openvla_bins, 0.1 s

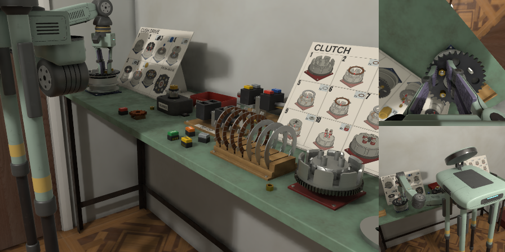R -352 -240 1517, -1 95 31, -98 -7 18, 20. Base. Camera 356, 1 -95 -31

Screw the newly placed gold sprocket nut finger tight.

128 128 129 128 88 115 42 128 128 128
